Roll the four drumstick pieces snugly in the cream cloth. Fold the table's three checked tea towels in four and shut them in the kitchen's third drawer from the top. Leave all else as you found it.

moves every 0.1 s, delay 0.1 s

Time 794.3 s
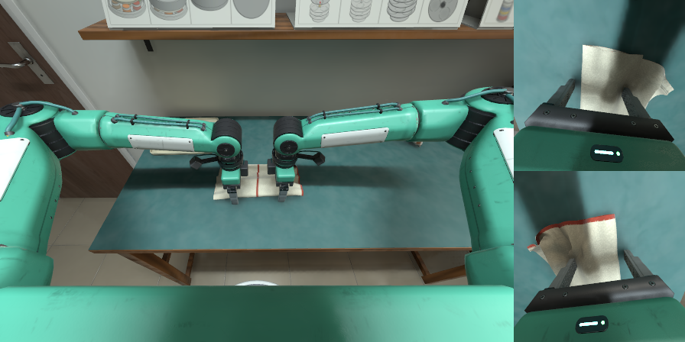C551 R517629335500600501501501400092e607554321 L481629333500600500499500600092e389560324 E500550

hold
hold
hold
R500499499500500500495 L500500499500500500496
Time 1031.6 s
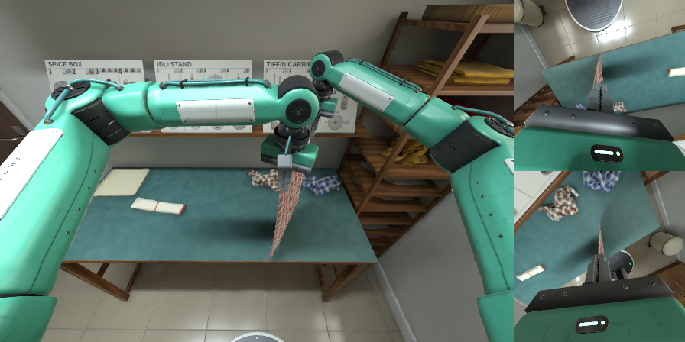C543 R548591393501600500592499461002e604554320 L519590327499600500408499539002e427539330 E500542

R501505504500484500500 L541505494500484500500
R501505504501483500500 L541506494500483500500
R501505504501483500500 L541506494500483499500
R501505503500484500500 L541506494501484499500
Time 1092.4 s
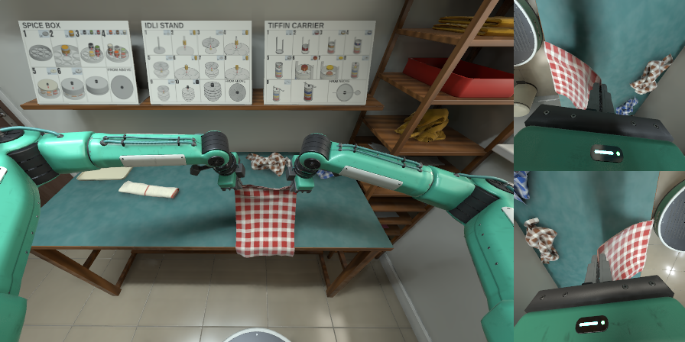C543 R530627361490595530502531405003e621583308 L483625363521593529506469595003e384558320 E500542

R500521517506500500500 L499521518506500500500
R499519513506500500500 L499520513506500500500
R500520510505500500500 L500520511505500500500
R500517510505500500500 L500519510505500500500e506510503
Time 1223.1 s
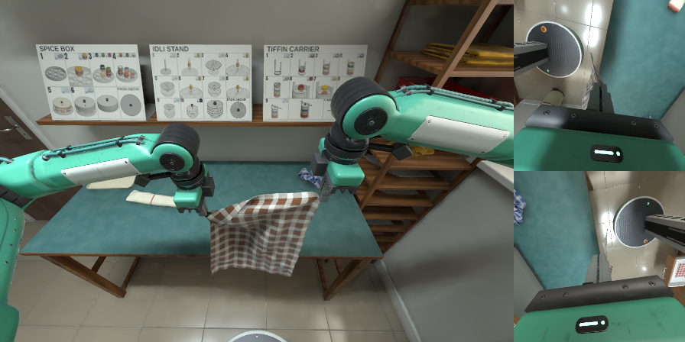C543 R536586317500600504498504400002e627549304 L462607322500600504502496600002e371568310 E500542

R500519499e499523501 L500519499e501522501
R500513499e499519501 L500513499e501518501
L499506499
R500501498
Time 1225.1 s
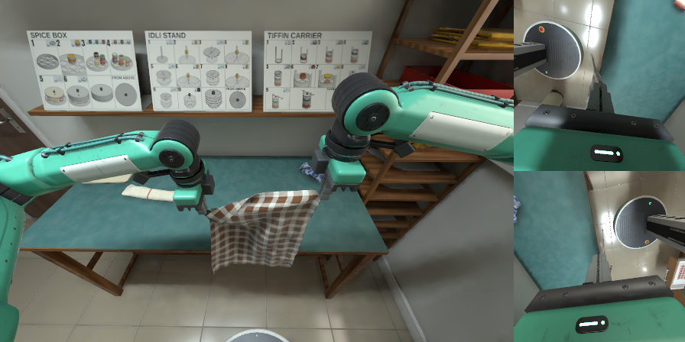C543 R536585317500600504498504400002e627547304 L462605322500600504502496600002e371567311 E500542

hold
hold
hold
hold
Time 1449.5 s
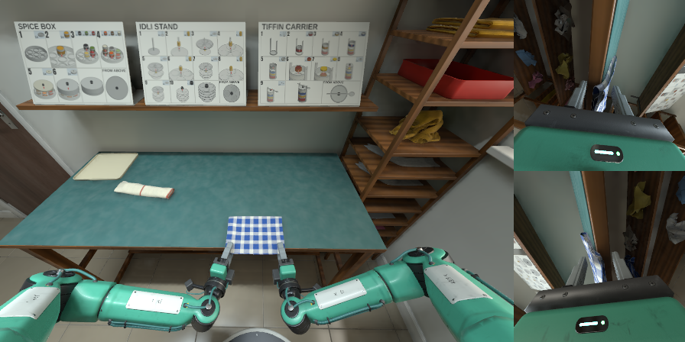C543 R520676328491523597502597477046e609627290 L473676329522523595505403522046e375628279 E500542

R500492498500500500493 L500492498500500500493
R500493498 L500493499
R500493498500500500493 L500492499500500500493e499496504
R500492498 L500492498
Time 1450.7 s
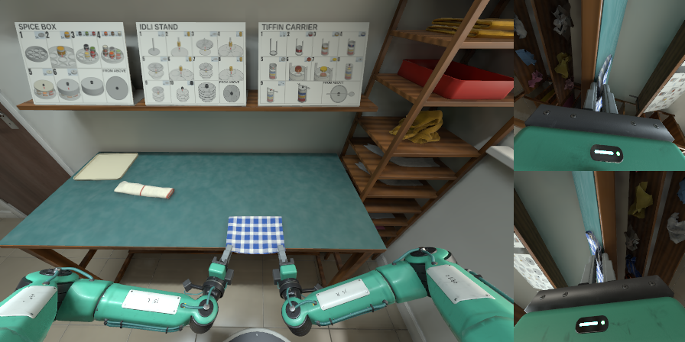C543 R520673327491523597502597477006e610627290 L473673328522523595505403523006e374627280 E500542

R500501499500500500495 L500501499501500500495
R500501499 L500501499
R500501499 L500501499500500500500
R500501499
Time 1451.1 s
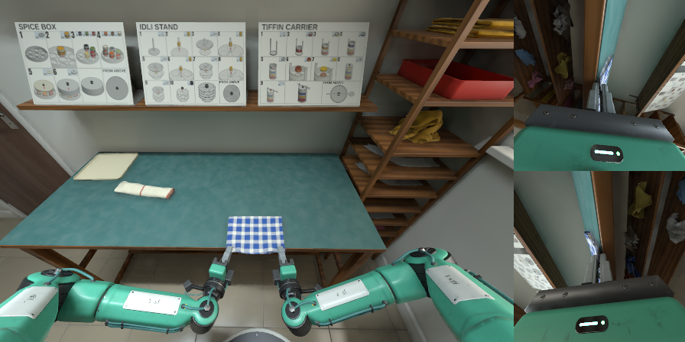C543 R520674327492523597502597477004e610627289 L473673328522523595505403522004e375628280 E500542

L500500499
hold
hold
R501492500495500500500 L500492501495500500500
R501485501490500500500e508486508 L501484502490500500500
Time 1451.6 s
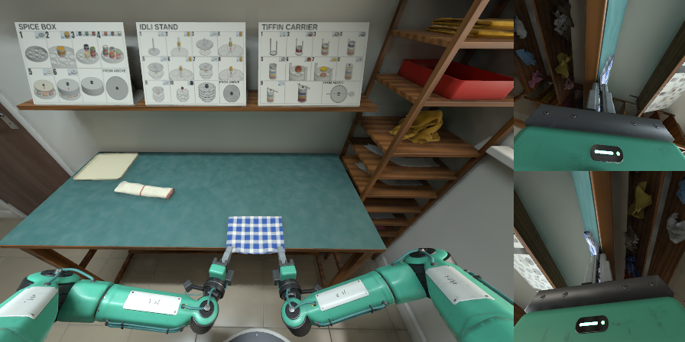C543 R520674327492523597502597477004e610626290 L473674328522524595505403523004e374627280 E500542

R501481502488500500500 L501480502488500500500
R501480503489500500500 L500481501489500500500
R500480502489500500500 L500481502489500500500
R500480502488500500500 L501481502488500500500e496485513
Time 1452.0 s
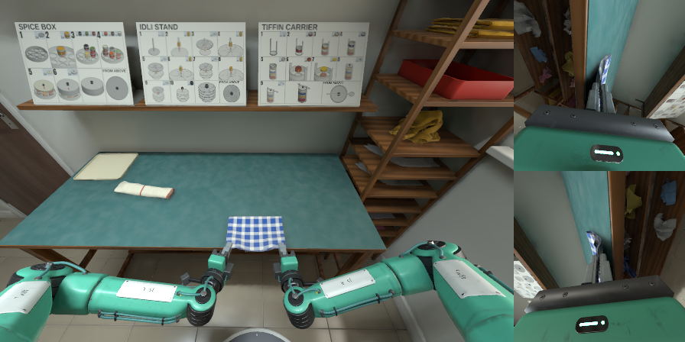C543 R520666329491539592502592461004e614620293 L473666329522539590506408539004e371622283 E500542

R501479504487500500500 L501479504487500500500e497482516
R502477506487500500500 L501477506487500500500e498481517
R501476507487500500500 L501476507487500500500
R501476507487500500500 L502476507487500500500
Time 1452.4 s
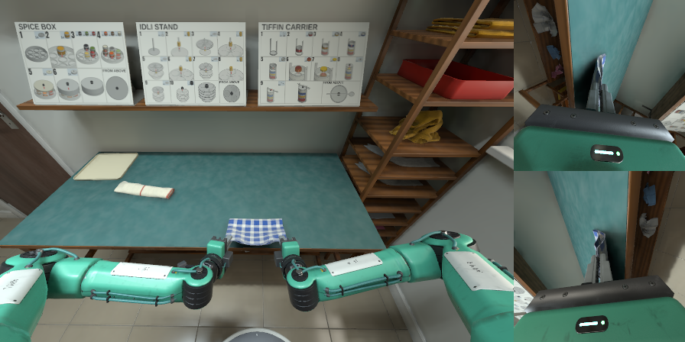C543 R521657331491556583502583444004e617612297 L474657332522555581506417555004e370614290 E500542

R501475506486500500500e504476513 L502475506486500500500
R501475506486500500500e504475513 L502475506486500500500
R501473505487501500500e502476513 L501473505487500500500
R502471504488501500500 L501471505488500500500
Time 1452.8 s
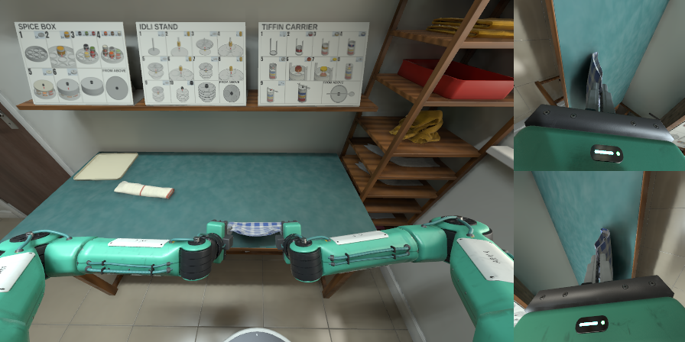C543 R521647334491571570502570429004e619603302 L474647335522570568506429570004e370605297 E500542

R502470504488500500500 L502470504488500500500
R502472504489500500500 L502472504489500500500
R501482503493500501500 L502482502493500500500
R500493500 L501493500
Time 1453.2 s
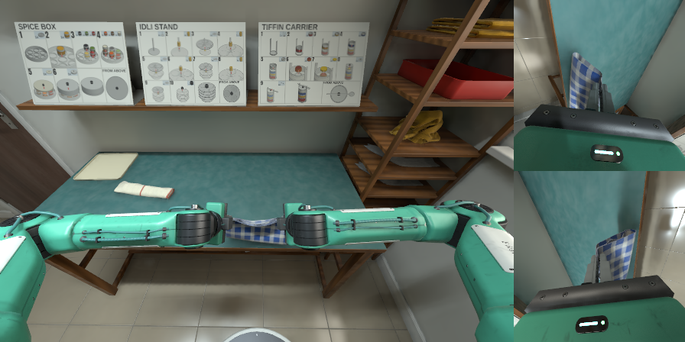C543 R522635336491581558502558419004e620595305 L475635337521580556506441581004e371597302 E500542

R500499499 L500499499
hold
hold
hold
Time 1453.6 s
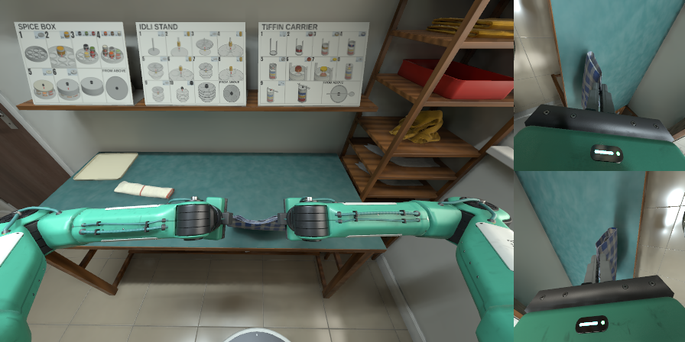C543 R522635336490581557501558418004e620595305 L475635337521580556506442581004e371597302 E500542

R500500499
L499500500
R500500499
L500500499
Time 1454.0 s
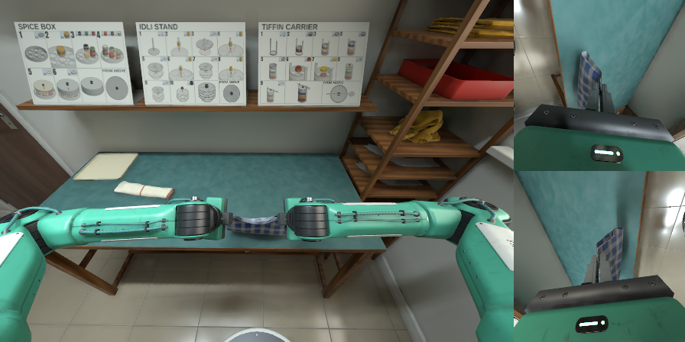C543 R522635336490581557501558418004e620595305 L475635337521580556506442581004e371597302 E500542

hold
hold
hold
hold
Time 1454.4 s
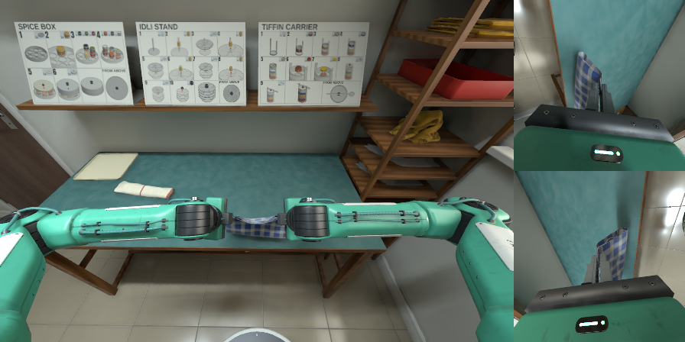C543 R522635336490581557501558418004e620595305 L475635337521580556506442581004e371597302 E500542

hold
hold
hold
hold
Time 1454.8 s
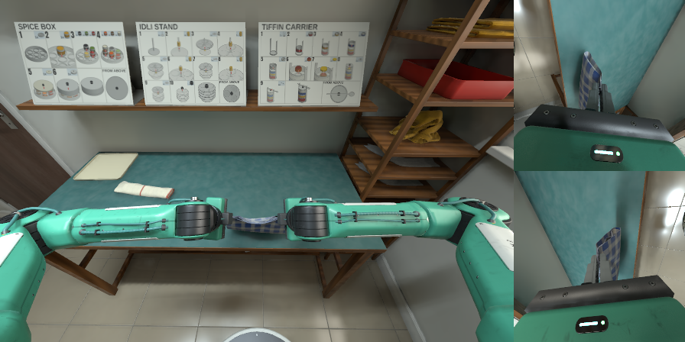C543 R522635336490581557501558418004e620595305 L475635337521580556506442581004e371597302 E500542

hold
hold
B500500502
B500502507
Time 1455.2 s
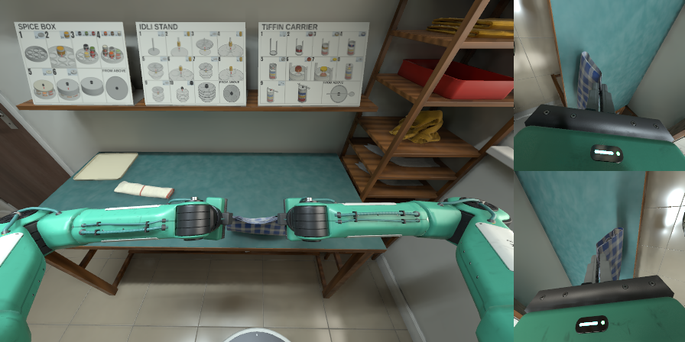C543 R522635336490581557501558418004e620595305 L475635337521580556506442581004e371597302 E500542

B501504516
B502505525
L498499499499500500500 B502507534
B502509543
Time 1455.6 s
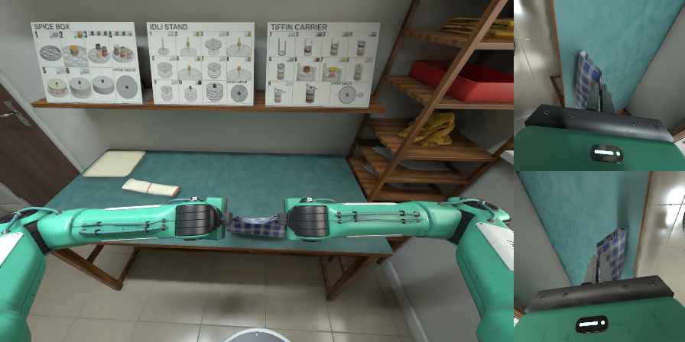C543 R522635336490581557501558418004e618595307 L475635337521580555506442581004e369597301 E500542

R499499499 B503511550
R498499499500500499500 B504512558
R499499499 B504513564
B504515570
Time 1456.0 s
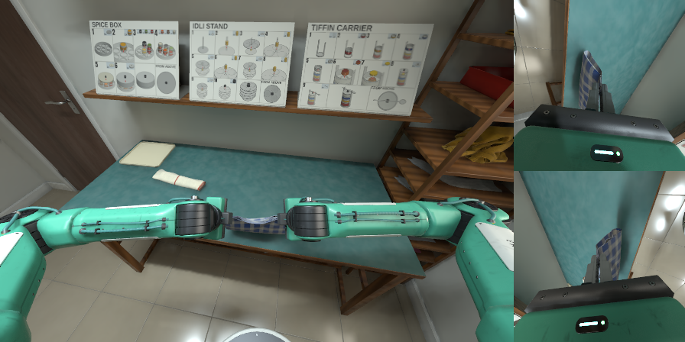C543 R521635336490581557501558418004e616595308 L475635337521581555507443582004e368597299 E500542

B504516574
B504517578
B504517582
B504518584
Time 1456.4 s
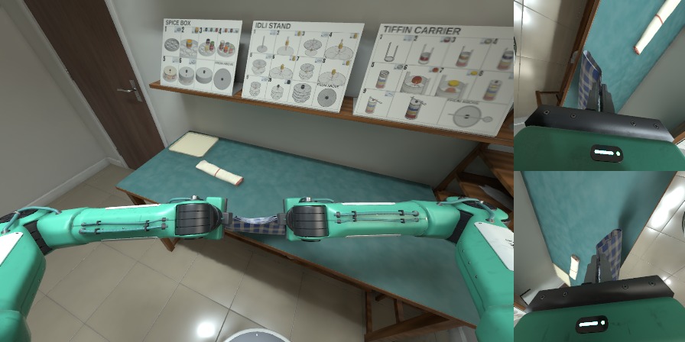C543 R521635336491582557501557418004e615595309 L475635337521581555507443582004e367597298 E500542

B504518585
B504518584
B504517583
B504517580
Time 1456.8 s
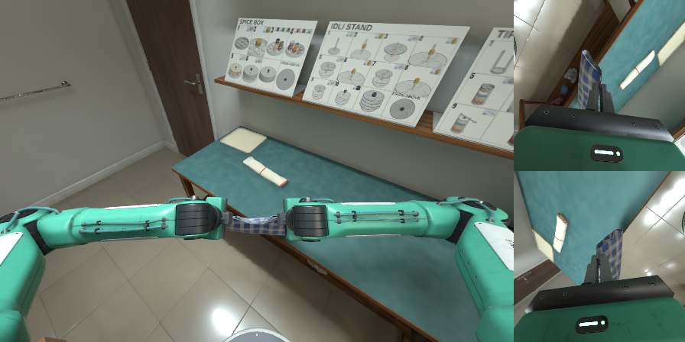C543 R522635336491582557502557418004e616595309 L475635337521581555507443582004e368597298 E500542

B504516577
B504515573
B504514569
B504513562
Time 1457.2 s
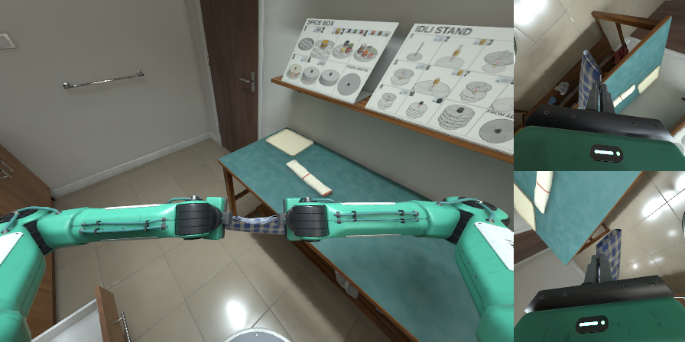C543 R522635336491582557502557418004e617595308 L475635337521581555507443582004e368597299 E500542

B503512555
B503510548
B502509541
B502507532
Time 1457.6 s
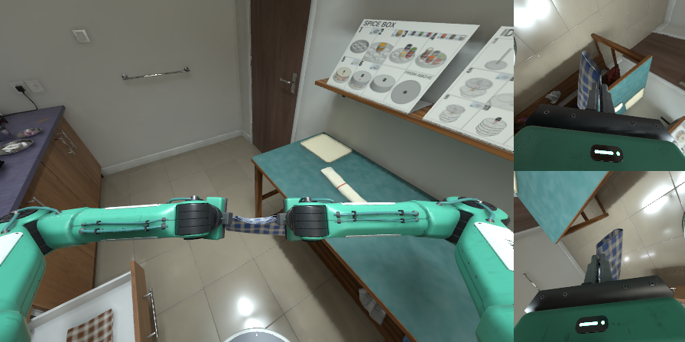C543 R522635336491582557502557418004e618595307 L475635337521581555507443582004e370597301 E500542

B501505522
B501502513
B501501506
B502499507
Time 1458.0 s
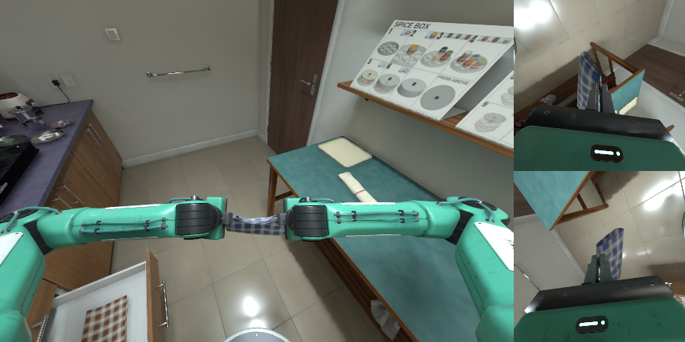C543 R522635336491582557502557418004e620595305 L475635337521581555507443582004e371597302 E500542

B504498513
B508497523
B511496532
B514494541
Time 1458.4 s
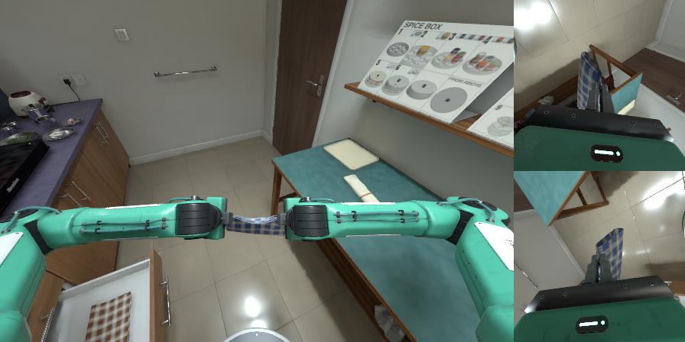C543 R521635336491581557501558418004e618595308 L475635337521581555507443582004e370597302 E500542

B516493549
B518493556
R500499499 B520493562
B523492568
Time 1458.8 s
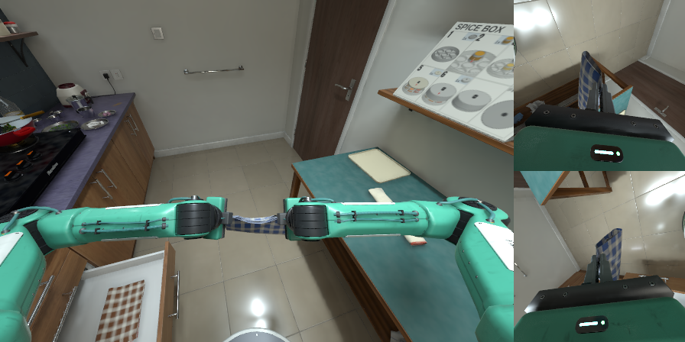C543 R521635336491582557501557418004e617595309 L475635337521581555507443582004e369597300 E500542

B525491574
L500500500 B526491578
B527491581
B527490583
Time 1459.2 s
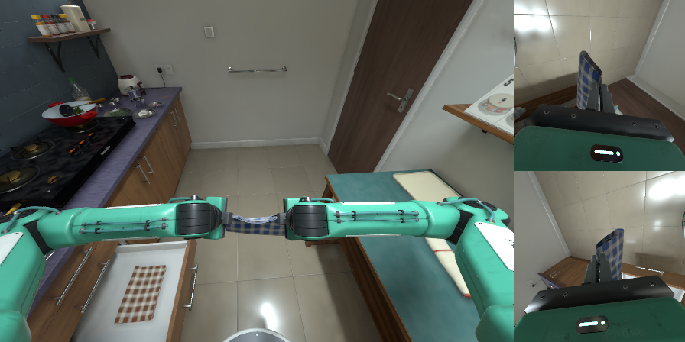C543 R521635336491582557501557418004e617595310 L475635337521581555507443582004e369597300 E500542

B528490584
B528490584
B528491583
B527491581
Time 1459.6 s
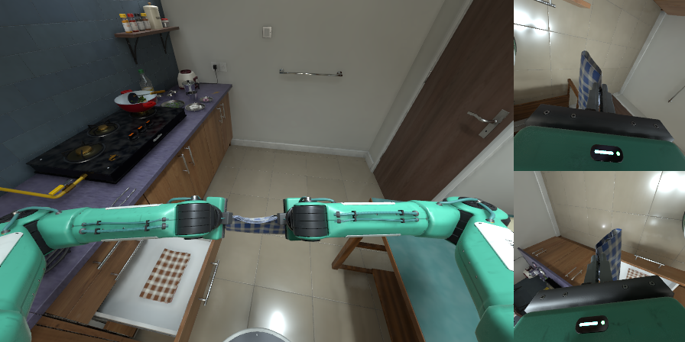C543 R521635336491582557501557418004e617595310 L475635337521581555507443582004e369597300 E500542

B526491579
B525491575
B523492570
B521492564
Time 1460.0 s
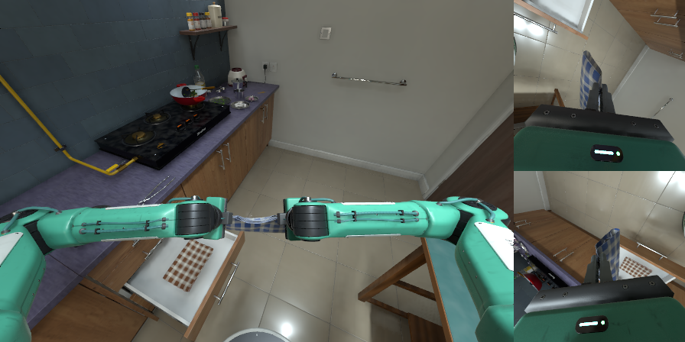C543 R521635336491582557501557418004e619595305 L475635337521581555507443582004e371597302 E500542

B519493558
B517493551
B514494543
B511496535
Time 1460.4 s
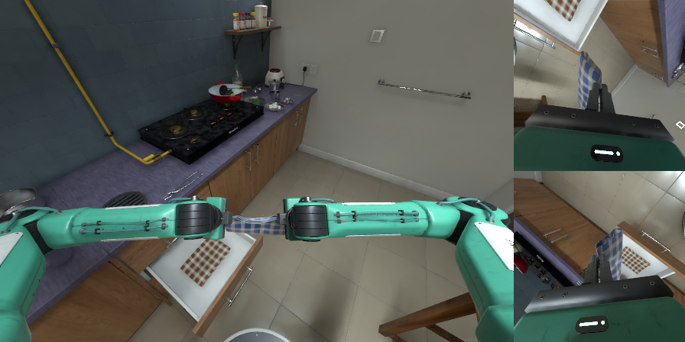C543 R522635336491582557501557418004e618595307 L475635337521581555507443582004e370597301 E500542

B508497527
B506498517
B503498508
B502497506
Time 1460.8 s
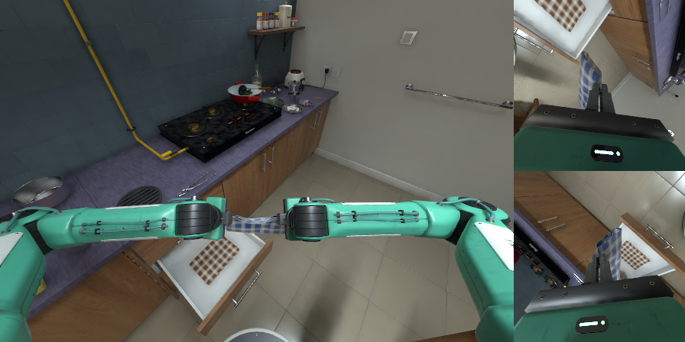C543 R522635336491582557502557418004e620595305 L475635337521581555507443582004e371597302 E500542

B502493513
B505487524
B508480534
B512474544
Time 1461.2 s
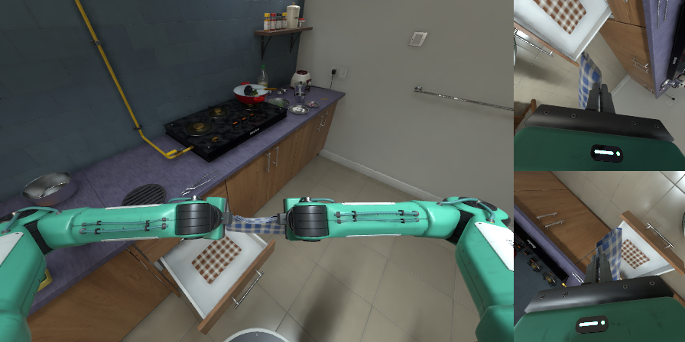C543 R522635336491581557502558418004e620595308 L475635337521581555507443582004e372597301 E500542

B514469554
B516465562
B518461569
B519458574
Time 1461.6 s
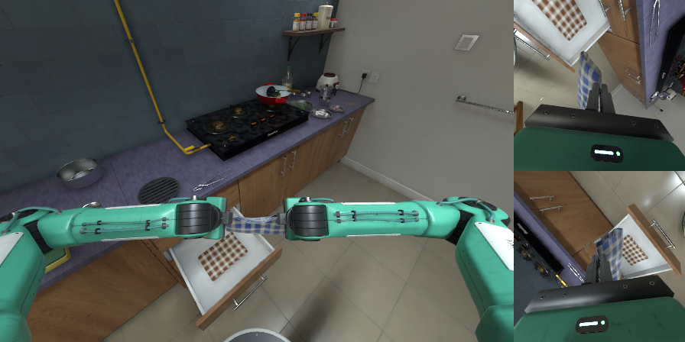C543 R522635336491582557501557418004e619595309 L475635337521581555507443582004e371597300 E500542

B520456578
B521455581
B522454582
B522455581
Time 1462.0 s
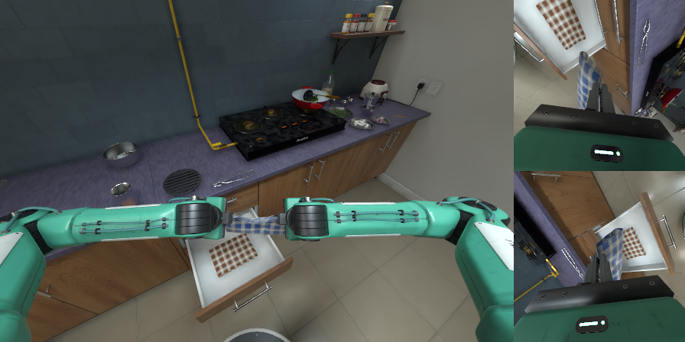C543 R521635336491582557501557418004e619595310 L475635337521581555507443582004e371597300 E500542

B521456578
B519459574
B518461569
B516465562
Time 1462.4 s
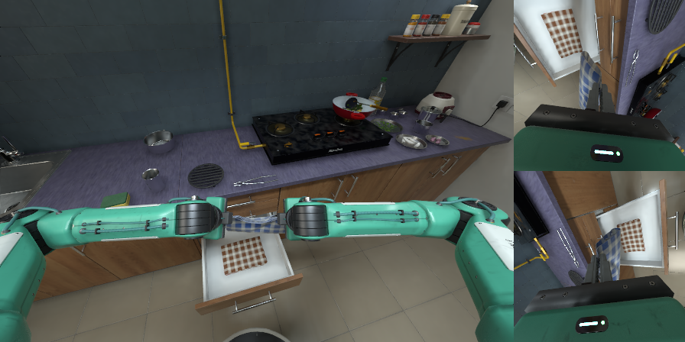C543 R521635336491582557501557418004e619595309 L475635337521581555507443582004e370597300 E500542

B514469554
B511475545
B508480535
B506487524
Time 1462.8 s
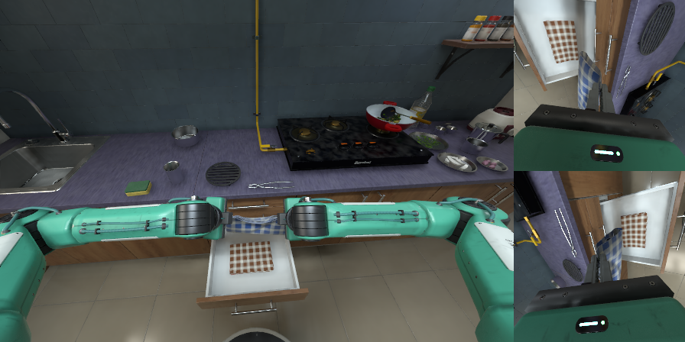C543 R521635336490582557501557418004e619595306 L475635337521581555507443582004e370597301 E500542

B503493513
hold
hold
hold
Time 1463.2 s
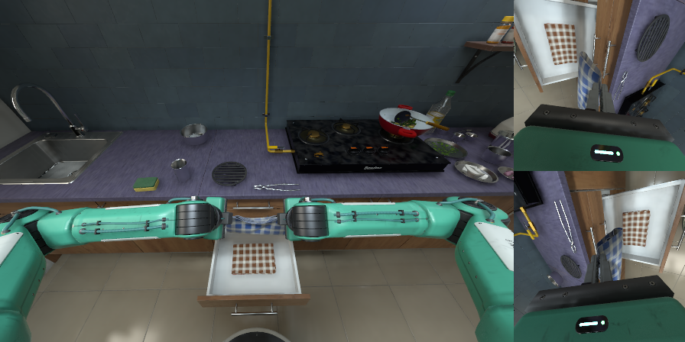C543 R521635336491582557501557418004e619595305 L475635337521581555507443582004e371597302 E500542

hold
hold
hold
hold
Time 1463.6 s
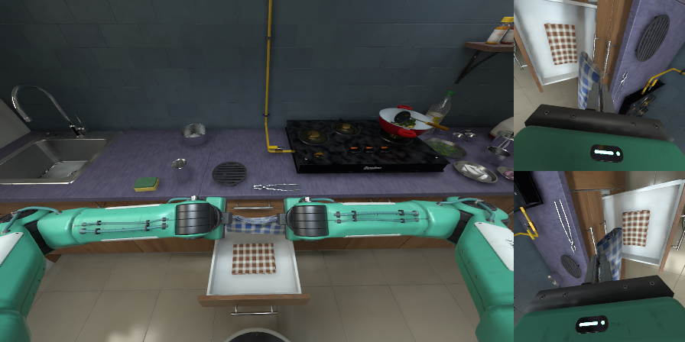C543 R522635336491582557501557418004e619595305 L475635337521581555507443582004e371597302 E500542

hold
R500501499 L500501499
R500505499e500506500 L500505499e500506500
R500509499e500511500 L500509499e500511500
R500513499e500515500 L500513499e500515501
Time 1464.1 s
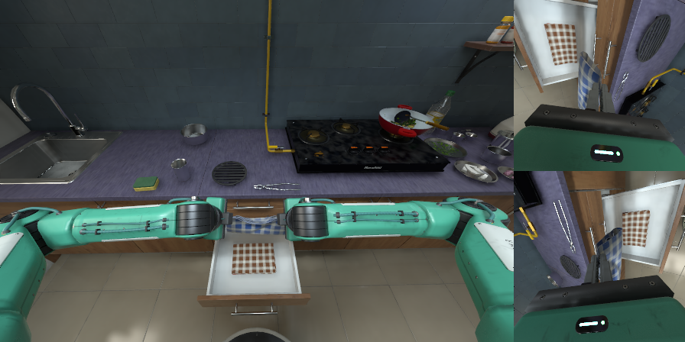C543 R522635336491582557501557418004e619595305 L475635337521581555507443582004e371597302 E500542

R500516499e500517500 L500516499e500517501
R500521499e500520500 L500521499e500521500
R500524499e500522499 L500524499e500523499
R500526499e500524498 L500526499e500524498
